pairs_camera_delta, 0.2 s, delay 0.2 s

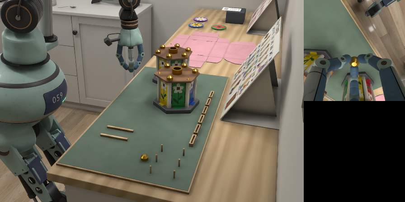R -76 -125 1333, 0 88 47, -10 -47 88, 16, tips 0 -16 146, 14 8 146, -14 8 146. Base. Camera 634, 0 -89 -46

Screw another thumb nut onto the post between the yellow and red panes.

position x=+51 y=-26 z=-55 rotation rx=-0.2 ry=-34.1 rz=-17.7 grip=-15 thumb thumb_x=+0 thumb_y=+8 thumb_z=-3 index index_x=-10 index_y=-6 index_z=-6 middle middle_x=+11 middle_y=-6 middle_z=-6 | base forward=+0 left=+0 turn_left=+0.0
